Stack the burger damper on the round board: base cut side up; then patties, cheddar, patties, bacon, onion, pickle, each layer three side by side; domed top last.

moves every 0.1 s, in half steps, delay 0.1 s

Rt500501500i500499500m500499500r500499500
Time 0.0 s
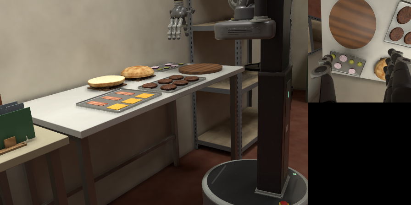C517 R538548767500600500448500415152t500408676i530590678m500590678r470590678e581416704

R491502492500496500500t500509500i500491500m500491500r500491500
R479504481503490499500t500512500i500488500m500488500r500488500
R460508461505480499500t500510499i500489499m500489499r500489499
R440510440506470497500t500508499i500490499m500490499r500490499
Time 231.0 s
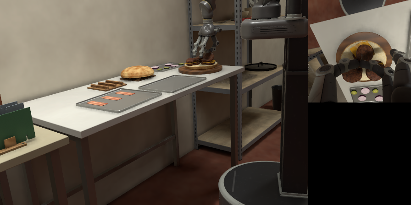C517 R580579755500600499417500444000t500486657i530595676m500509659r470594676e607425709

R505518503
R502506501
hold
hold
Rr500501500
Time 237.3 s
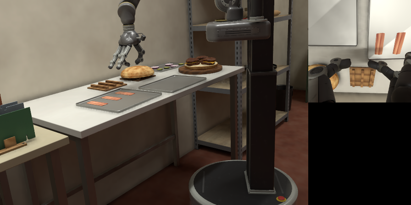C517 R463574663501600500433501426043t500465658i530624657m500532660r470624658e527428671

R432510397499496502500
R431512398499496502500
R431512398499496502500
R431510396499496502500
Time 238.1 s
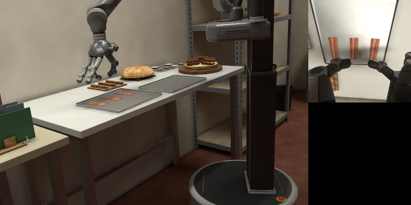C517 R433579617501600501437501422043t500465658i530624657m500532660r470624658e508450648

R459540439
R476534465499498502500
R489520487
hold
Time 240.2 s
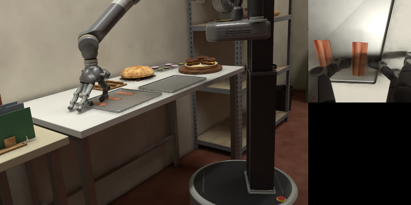C517 R424605607500600500438500421043t500465658i530624657m500532660r470624658e498479638

Rt500506500m500495500
Rt500504500m500495500
Rm500496500
Rt500503500m500495500
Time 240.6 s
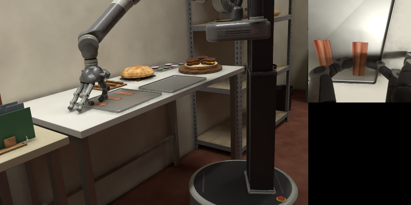C517 R424605607500600500438500421031t500471658i530624657m500526660r470624658e498479638

Rt500503500m500495501
Rt500504499m500495500
Rt500504500m500495500
Rt500504500m500494500
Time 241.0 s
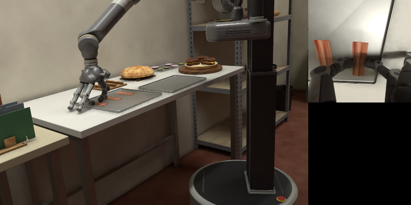C517 R424605607500600500438500421024t500474658i530624657m500521660r470624658e498479638

Rt500504500
Rt500504500m500495500
Rt500504499m500494499
Rt500504499
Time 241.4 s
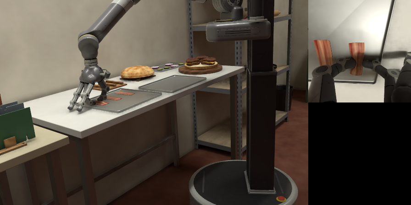C517 R424605607500600500438500421015t500478658i530624657m500516661r470624658e498479638

Rt500505500m500495500
Rm500495500
Rt500505500m500494500
Rt500505499m500494499
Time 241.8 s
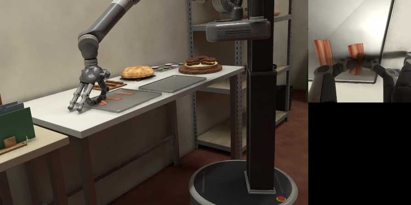C517 R424605607500600500438500421007t500482659i530624657m500512661r470624658e498479638

Rt500505499m500494499
Rt500505499m500494499
Rt500502498m500497498
Rt500504497i500496503m500493496r500498501
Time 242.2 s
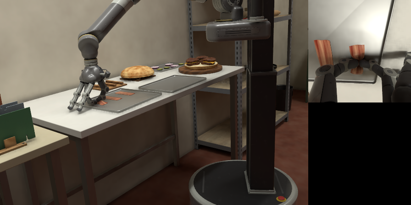C517 R424605607500600500438500421001t500484659i530624657m500508662r470624658e498479638

Rt500507496i500493506m500490494r500494505
Ri500492506m500489494r500491507
Ri500492506r500493505
Ri500492506r500495504
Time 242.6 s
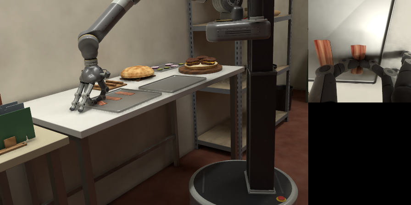C517 R424605607500600500438500421000t500485658i530617663m500508661r470614666e498479638

Ri500492505r500496503
Ri500492505
Ri500492505r500497502
Ri500492505
Ri500492505r500497502
Ri500492505
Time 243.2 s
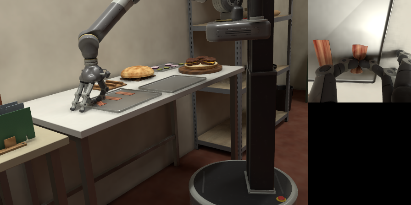C517 R423604606499600499439499421000t500485658i530608669m500508661r470610669e498478639

R502502504i500492505
R502500504i500492505
R503498502i500492504
R503496502
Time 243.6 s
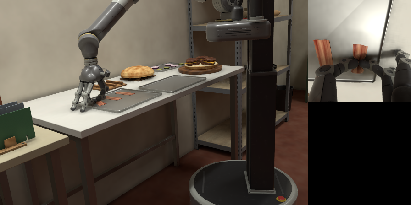C517 R423604606499600499438499421000t500485658i530605671m500508661r470607671e498478639

R502494504i500494503
R501484503i500493503
R500466500
R500452500500500500500i500496502
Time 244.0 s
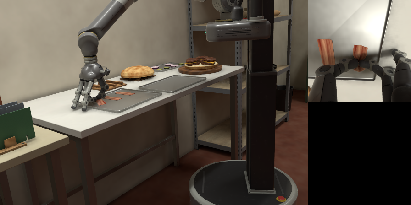C517 R424601607500600500438500421000t500485658i530597675m500508661r470606672e499476639

R500448500
R502464501
R500484500
hold
